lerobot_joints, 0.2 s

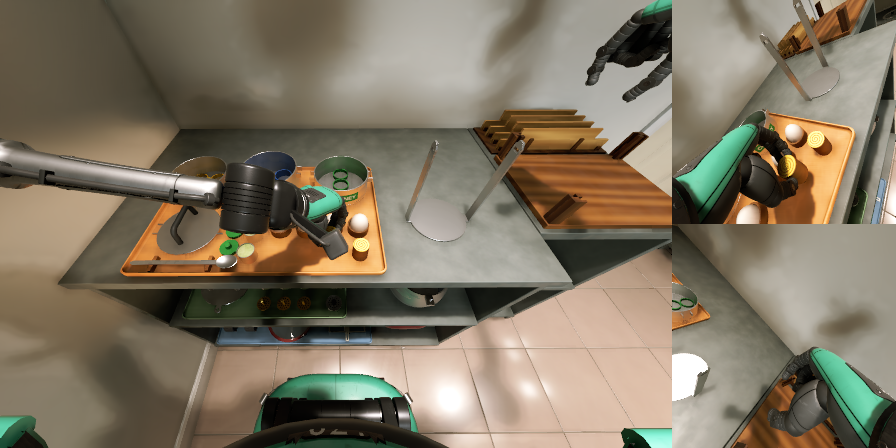R joints 105 73 -66 80 91 -82 -7, 557 -447 1099, 0 0 -100, 97 26 0, 29, tips 15 16 124, 15 77 125, 6 43 74, -10 40 66, -22 39 59. L joints 114 45 -113 134 48 -54 71, 417 15 883, 7 -4 -100, -81 57 -8, 29, tips 15 -25 124, 24 -69 126, 6 -68 125, -10 -41 62, -21 -40 56. Torso joints 203. Base. Head 0 42. Camera 158 -1 1244, 62 0 -79, 0 -100 0
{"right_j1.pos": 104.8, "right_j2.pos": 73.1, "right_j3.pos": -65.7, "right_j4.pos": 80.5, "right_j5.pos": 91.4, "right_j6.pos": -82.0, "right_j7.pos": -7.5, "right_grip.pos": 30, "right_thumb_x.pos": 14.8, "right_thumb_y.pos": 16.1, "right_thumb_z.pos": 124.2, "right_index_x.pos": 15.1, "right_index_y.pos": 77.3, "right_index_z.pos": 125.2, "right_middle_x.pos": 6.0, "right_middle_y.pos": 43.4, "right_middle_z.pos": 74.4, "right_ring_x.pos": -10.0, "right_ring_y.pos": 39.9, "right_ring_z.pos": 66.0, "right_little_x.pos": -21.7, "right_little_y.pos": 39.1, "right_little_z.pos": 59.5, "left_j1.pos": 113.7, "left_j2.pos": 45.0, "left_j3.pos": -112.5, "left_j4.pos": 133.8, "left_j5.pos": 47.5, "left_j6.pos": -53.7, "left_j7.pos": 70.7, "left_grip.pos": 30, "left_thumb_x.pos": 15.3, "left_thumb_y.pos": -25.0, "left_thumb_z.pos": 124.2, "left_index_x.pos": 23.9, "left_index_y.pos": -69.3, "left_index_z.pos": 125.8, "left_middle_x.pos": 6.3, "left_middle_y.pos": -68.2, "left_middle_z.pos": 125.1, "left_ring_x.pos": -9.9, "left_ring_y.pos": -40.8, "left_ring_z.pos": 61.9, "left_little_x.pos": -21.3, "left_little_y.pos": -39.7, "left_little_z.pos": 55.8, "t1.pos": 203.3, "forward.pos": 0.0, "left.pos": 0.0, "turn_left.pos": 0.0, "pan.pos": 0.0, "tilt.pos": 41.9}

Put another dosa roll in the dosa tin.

{"right_j1.pos": 104.5, "right_j2.pos": 73.1, "right_j3.pos": -65.9, "right_j4.pos": 80.6, "right_j5.pos": 91.3, "right_j6.pos": -81.7, "right_j7.pos": -7.4, "right_grip.pos": 30, "right_thumb_x.pos": 14.6, "right_thumb_y.pos": 16.1, "right_thumb_z.pos": 124.4, "right_index_x.pos": 14.9, "right_index_y.pos": 77.5, "right_index_z.pos": 125.2, "right_middle_x.pos": 5.9, "right_middle_y.pos": 43.4, "right_middle_z.pos": 74.7, "right_ring_x.pos": -10.1, "right_ring_y.pos": 40.1, "right_ring_z.pos": 65.5, "right_little_x.pos": -21.1, "right_little_y.pos": 39.1, "right_little_z.pos": 58.9, "left_j1.pos": 119.7, "left_j2.pos": 51.9, "left_j3.pos": -113.3, "left_j4.pos": 132.7, "left_j5.pos": 58.4, "left_j6.pos": -48.9, "left_j7.pos": 58.3, "left_grip.pos": 14, "left_thumb_x.pos": 15.8, "left_thumb_y.pos": -28.4, "left_thumb_z.pos": 123.5, "left_index_x.pos": 23.0, "left_index_y.pos": -67.5, "left_index_z.pos": 124.6, "left_middle_x.pos": 6.2, "left_middle_y.pos": -66.8, "left_middle_z.pos": 124.7, "left_ring_x.pos": -9.9, "left_ring_y.pos": -41.3, "left_ring_z.pos": 60.5, "left_little_x.pos": -21.0, "left_little_y.pos": -39.9, "left_little_z.pos": 55.7, "t1.pos": 205.2, "forward.pos": 0.0, "left.pos": 0.0, "turn_left.pos": 0.0, "pan.pos": -0.1, "tilt.pos": 41.9}
